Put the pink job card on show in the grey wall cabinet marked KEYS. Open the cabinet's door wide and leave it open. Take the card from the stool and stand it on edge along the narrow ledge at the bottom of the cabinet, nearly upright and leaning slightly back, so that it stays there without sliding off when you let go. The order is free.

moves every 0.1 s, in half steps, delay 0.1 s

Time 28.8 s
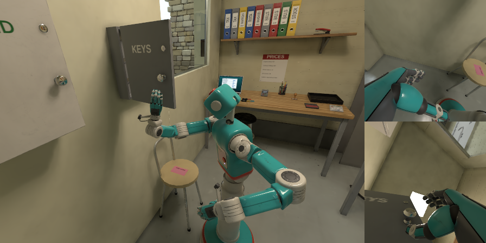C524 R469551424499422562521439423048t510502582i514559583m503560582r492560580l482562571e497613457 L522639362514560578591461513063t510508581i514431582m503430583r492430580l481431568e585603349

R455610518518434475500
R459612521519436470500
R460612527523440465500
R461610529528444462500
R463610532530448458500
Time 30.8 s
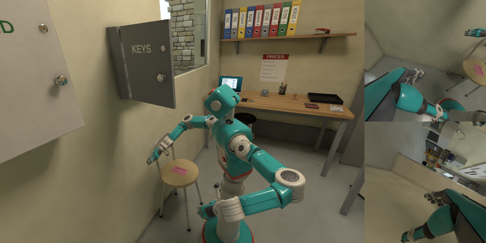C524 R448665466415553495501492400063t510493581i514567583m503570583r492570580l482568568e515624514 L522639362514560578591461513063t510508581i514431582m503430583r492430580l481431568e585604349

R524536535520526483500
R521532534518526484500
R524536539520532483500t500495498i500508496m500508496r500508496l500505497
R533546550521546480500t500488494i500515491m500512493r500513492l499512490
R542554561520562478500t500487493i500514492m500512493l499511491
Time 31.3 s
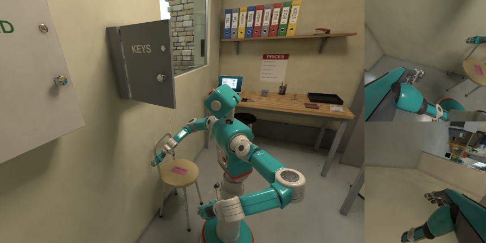C524 R453674476427564524479512403063t510492581i514568582m503571582r492571580l482569567e521630516 L522639362514560578591461513063t510508581i514431582m503430583r492430580l481431568e585604349

R545552566516570481500t500491494i500510493
R545546566508572483500i500505496
R545542562499572487500i500503497
R544538560491574489500i500502497
R541534559486572492500i500502497
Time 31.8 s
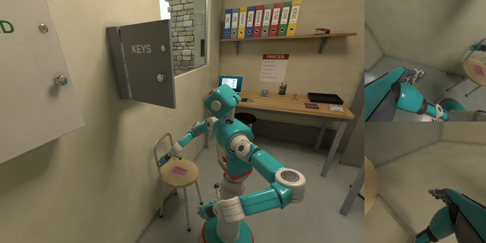C524 R466689495472570565426528438063t510479574i513580577m503583575r492583572l481580558e528639514 L522639362514560578591461513063t510508581i514431582m503430583r492430580l481431568e585604349

R540530557480570498500i500502497
R538526554472568503500i501502497
R536524551468566508500i501502497
R535524549463564513500i501502497
R537522548461560517500i500502497
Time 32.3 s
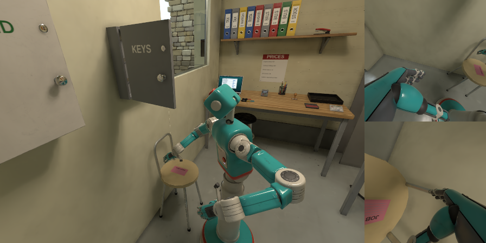C524 R476696508508583555403520484063t510479574i514581577m503583575r492583572l481580558e533640516 L522639362514560578591461513063t510508581i514431582m503430583r492430580l481431568e585604349

R536518546457556522500i500502497
R532516541456550527500i500502497
R529516539459546528500i500502498
R524514532465538524500i500502498
R518510522476526517500i500502498
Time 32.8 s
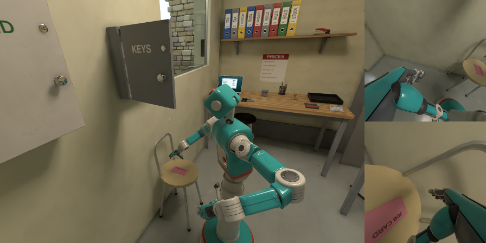C524 R485702519505599510405502532063t510479574i514581577m503583575r492583572l481580558e547640519 L522639362514560578591461513063t510508581i514431582m503430583r492430580l481431568e585604349

R512506512486516511500i500502497
R506502506i500502497
Ri500502497
Ri500502498
Ri500502498
Ri500502498
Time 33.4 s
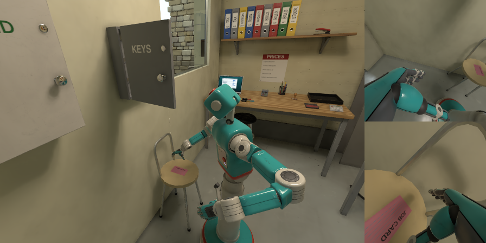C524 R487704521499600501409499542063t510479574i513581577m503583575r492583572l481580558e550641518 L522639362514560578591461513063t510508581i514431582m503430583r492430580l481431568e585604349

Ri500502497
Ri500502497
R499498498i501502497
Ri501502497
Ri501502498
R503500501i500502498
Ri500502497
R503506501i500502497e503516493 L503508501e497512499
R503522501i500502497e508538486 L501522502e496524498
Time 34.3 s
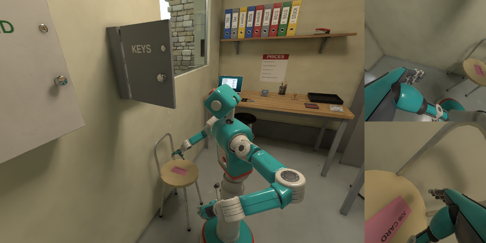C524 R487704521499600501409499541063t510479574i514581577m503583575r492583572l481580558e550641518 L522639362514560578591461513063t510508581i514431582m503430583r492430580l481431568e585604349

R503538501i500502498e507554481 L501538502e494534499
R500550500i500502498e504562479 L503550501499500498500e494536499
R502550499499500498500i500502498e503560482 L502550499e494538499
R503544501i500502497e503554486 L503544501e494538499
R501538502i500502497e503550489 L503538501e497536499
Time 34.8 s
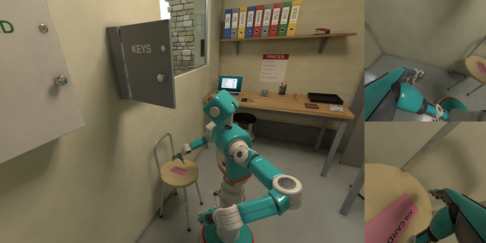C524 R487715521500600501409500542063t510479574i514581577m503583575r492583572l481580558e552657513 L522651362515561578591460514063t510508581i514431582m503430583r492430580l481431568e584614348

R500536500i500502497e503550489 L503536501e497534499
R500530500499500503500i500502497e505548490 L501528502e498532501
Ri500502498e506534491 L501514502501500502500e500520500
Ri500502498 L503500501e500510500
Ri501502498 Le500502500
